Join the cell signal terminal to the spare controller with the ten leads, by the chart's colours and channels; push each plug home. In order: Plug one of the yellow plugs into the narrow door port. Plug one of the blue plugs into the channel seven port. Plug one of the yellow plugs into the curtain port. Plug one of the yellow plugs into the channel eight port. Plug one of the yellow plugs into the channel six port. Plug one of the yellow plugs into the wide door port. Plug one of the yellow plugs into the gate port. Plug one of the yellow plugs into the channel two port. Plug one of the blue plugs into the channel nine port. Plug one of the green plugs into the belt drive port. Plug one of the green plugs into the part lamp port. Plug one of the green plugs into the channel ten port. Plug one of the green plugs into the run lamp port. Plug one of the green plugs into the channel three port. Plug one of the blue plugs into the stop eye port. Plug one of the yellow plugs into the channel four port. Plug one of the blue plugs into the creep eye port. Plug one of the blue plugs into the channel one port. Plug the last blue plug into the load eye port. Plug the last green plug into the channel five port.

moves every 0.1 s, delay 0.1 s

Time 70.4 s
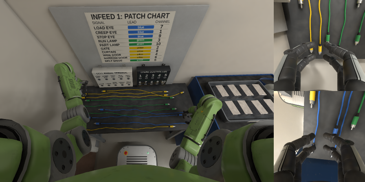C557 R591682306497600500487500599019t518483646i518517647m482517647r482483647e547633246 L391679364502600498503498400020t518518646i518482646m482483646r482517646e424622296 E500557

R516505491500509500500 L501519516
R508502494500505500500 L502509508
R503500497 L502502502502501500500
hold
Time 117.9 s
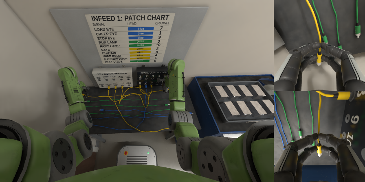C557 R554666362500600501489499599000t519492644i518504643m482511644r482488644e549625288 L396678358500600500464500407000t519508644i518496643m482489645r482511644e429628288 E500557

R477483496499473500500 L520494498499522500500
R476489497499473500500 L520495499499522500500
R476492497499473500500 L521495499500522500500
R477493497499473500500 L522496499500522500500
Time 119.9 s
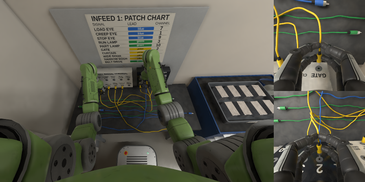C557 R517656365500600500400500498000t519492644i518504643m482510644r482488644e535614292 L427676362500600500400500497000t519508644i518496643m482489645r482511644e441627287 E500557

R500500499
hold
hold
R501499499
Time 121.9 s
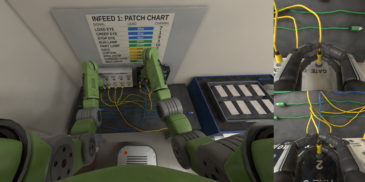C557 R517657372500600500400500498000t519492644i518504643m482510644r482488644e534612300 L427677369500600499400500496000t519508644i518496643m482489644r482512644e440624295 E500557

hold
R500500507
R501500502 L500499502
R501501498 L500499499
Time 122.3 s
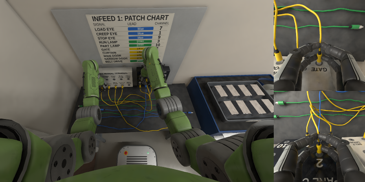C557 R517657373500600500400500498000t519492644i518504643m482510644r482488644e534612301 L427676371499600500400499496000t519508644i518496643m482489644r482512644e440624296 E500557

R501501498 L501500498
hold
hold
Ri500469478m500464477r500537477 Lt500476486m500537476
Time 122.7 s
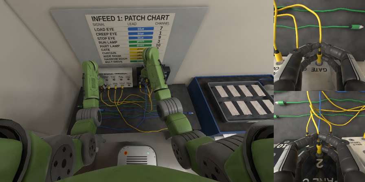C557 R517657371500600500400500498000t519492644i518504643m482510644r482488644e535612298 L427676368499600500400499496000t519508644i518496643m482489645r482512645e440625293 E500557

Rt500517491i500478486m500472485r500529485 Lt500483491i500523486m500528484r500471484
Rt500503499i500497498m500491497r500511497 Lt500497499i500503498m500510496r500490496
Rt500492502i500512503m500505502r500497502 Lt500508502i500488503m500495501r500504501
Rt499490502i500514503m500507502r500495502 Lt500509502i500486503m500493502r500506502
Rt499490503i500514504m500507502r500494502 Lt499510503i500485504m500493502r500506502
R500499498t500496501i500506502m500505501 L500498498t500504501i500493501
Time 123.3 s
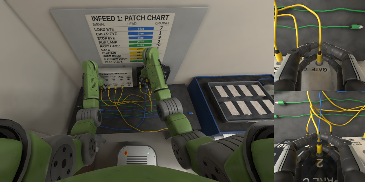C557 R517657371500600500400500498015t518484646i518515646m482515646r482484646e535612297 L427676368499600500400499496014t519516646i518486646m482484646r482516646e440625292 E500557

R500491493500502500500m500502500r500499500 L500491495500499500500i500499500m500499500r500501500
R503484487500504500500t500501500m500499500 L500485490500496500500
R514485481500511500500t500501500m500499500 L498483484500491500500t500499500i500501500r500499500
R526491477500518500500i500499500 L495486480500484500500
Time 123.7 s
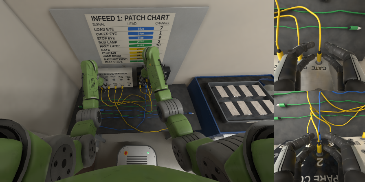C557 R518653367500600500400500502020t518482647i518518647m482518647r482482647e536612293 L427673365499600500400500492020t519518647i518482646m482482647r482518647e440625289 E500557

R536500476499524500500e516503479 L492494480500479500500e499502494
R541507477499526500500e517503477 L490500482500477500500e497507490
R543510478499527499500e517506477 L488504483500476500500e497508490
R542511478499527499500e515508478 L488505483500476500500e497508490
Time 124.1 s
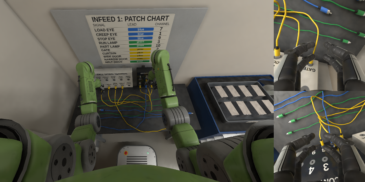C557 R533654358499600500407499536019t518482647i518517647m482518647r482482647e543615284 L423672358499600500407500463019t519517647i518482646m482482646r482518647e439629284 E500557

R541509478499527500500e514507479 L488505483500476500500e497507490
R541510477500527500500e513508479 L488505482500476500500e498507490
R542511477500527499500 L488505480499476500500e498507488
R544514476499527499500 L488505480499476500500e498505488
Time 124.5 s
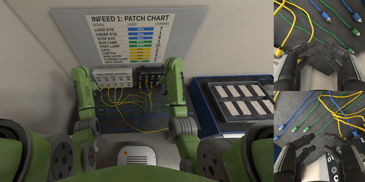C557 R550658349499600501427499569019t518482647i518517647m482518647r482482647e548619273 L417674351500600500426500433019t519517647i518482646m482482646r482518647e438631278 E500557

R545517476499526500500 L488507479500476500500
R545521476499525500500 L488509478500476500500
R544525477499522500500 L487510476499476499500
R544527478499520500500 L487511475499476499500
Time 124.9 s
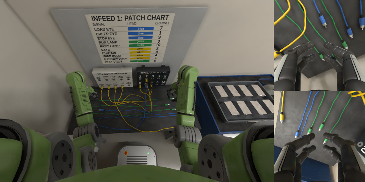C557 R568666339499600500458500591019t518482647i518517647m482518647r482482647e552625266 L412676343500600500453500411019t519517647i518482646m482482646r482518647e438634272 E500557

R543528478500519500500 L487513473499476499500
R542528478500519500500 L487513473500476500500
R541527478500518500500 L487513473500477500500
R538525480500517500500 L488512475500480499500
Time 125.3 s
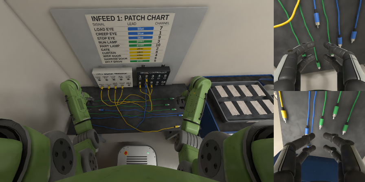C557 R586678330497600500484500599019t518482647i518517647m482518647r482482647e555631262 L406682332502600500487500401019t519517647i518482646m482482646r482518647e439638264 E500557

R529520484500513500500 L491509481500484499500
R520514489500509500500 L494506487500489500500
R510507494500505500500 L497503493499494500500
L499501497
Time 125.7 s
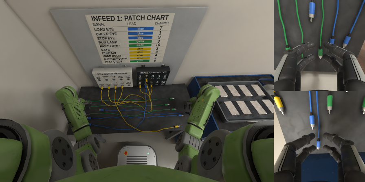C557 R597686325496600500502500600019t518482647i518517647m482518647r482482647e557633261 L403686325503600500508500400019t519517647i518482646m482482646r482518647e439640260 E500557

hold
R500499499
R500500499 L500500499
R500506499500501500500 L500506499
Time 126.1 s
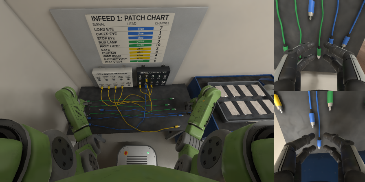C557 R597686324496600500502500600019t518482647i518517647m482518647r482482647e557633261 L403686325503600500509499400019t519517647i518482646m482482646r482518647e440640260 E500557

R500512499500503500500 L500512499
R500515499 L501515500500499500500
R500516499 L501515500
R500514499500501499500 L501515499
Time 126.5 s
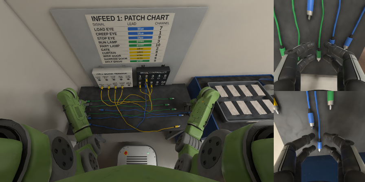C557 R597692324496600500505500600019t518482647i518517647m482518647r482482647e557635261 L403691325503600499509499400019t519517647i518482646m482482646r482518647e440641260 E500557

R500512499t500502500i500498500m500498500r500503500 L500513499t500498500i500502500m500502500r500498500
R499508499t500505499i500493498m500493498r500507498 L500508499t500496499i500504499m500504499r500495498
R499505498t500511495i500483493m500484494r500516494 L500505498t500490496i500513495m500513495r500486495
Rt500501500i500500501m500500501r500500501 Lt500485494i500521491m500521491r500477491
